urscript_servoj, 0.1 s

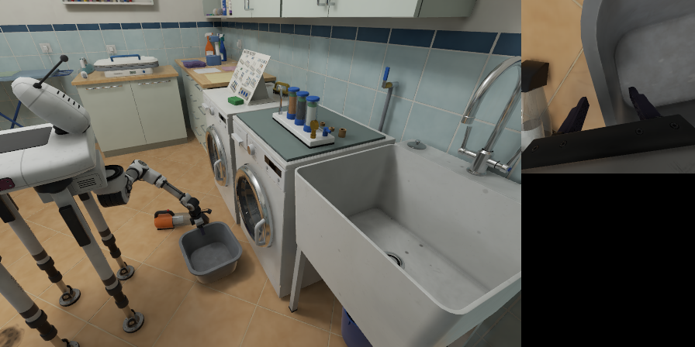R joints -74 80 132 106 -59 -50 -46, 608 152 132, 10 0 -99, -2 -100 0, 72. Torso joints 185. Base. Camera 346 -1067 1307, 43 73 -53, 86 -51 -1
servoj([-1.2861, 1.3934, 2.3092, 1.8496, -1.0322, -0.8694, -0.8114])
rq_move(88)
set_torso([0.185])
set_base([0.000, 0.000, 0.0000])

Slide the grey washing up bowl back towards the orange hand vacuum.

servoj([-1.2857, 1.3932, 2.3092, 1.8499, -1.0315, -0.8704, -0.8129])
rq_move(70)
